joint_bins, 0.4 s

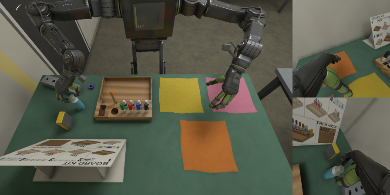R joints 113 70 -123 115 54 -84 102, 456 -416 130, 0 -3 -100, 59 -80 2, 44, tips 15 17 124, 24 76 125, 7 76 125, -10 40 66, -21 39 60. L joints 77 69 -71 102 -88 53 -147, 522 256 203, -5 -46 -89, -99 11 0, 96, tips 15 12 123, 21 -106 124, 4 -106 125, -13 -107 122, -28 -104 102. Torso joints 396. Base. Camera 858 -33 760, -51 0 -86, 4 100 -2

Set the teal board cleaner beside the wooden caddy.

127 127 128 128 128 128 129 117 128 128 128 128 128 128 128 128 128 128 128 128 128 128 128 128 128 128 128 128 128 128 255 128 128 128 128 128 128 128 128 128 128 128 128 128 128 128 128 128 128 128
